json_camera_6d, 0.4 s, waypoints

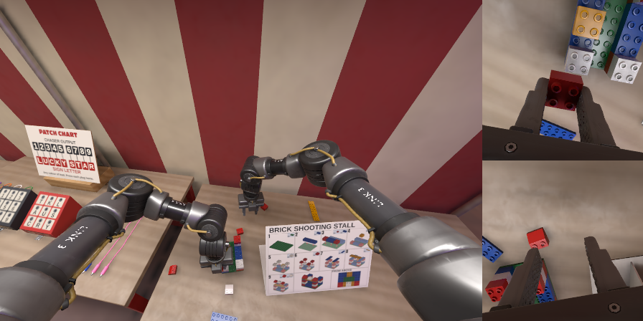R 43 250 777, 0 76 64, 99 -8 10, 46. L -85 413 627, 0 77 64, 100 -5 7, 30. Base. Head -6 40. Camera 825, 0 -76 -65
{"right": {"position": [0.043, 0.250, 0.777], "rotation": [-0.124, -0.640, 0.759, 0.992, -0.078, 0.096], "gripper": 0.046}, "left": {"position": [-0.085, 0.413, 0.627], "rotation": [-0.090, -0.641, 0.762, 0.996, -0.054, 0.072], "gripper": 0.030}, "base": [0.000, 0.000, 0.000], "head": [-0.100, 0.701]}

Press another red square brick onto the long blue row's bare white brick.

{"right": {"position": [0.042, 0.250, 0.777], "rotation": [-0.122, -0.640, 0.759, 0.992, -0.075, 0.096], "gripper": 0.046}, "left": {"position": [-0.069, 0.414, 0.650], "rotation": [-0.113, -0.641, 0.759, 0.994, -0.070, 0.089], "gripper": 0.000}, "base": [0.000, 0.000, 0.000], "head": [-0.104, 0.714]}
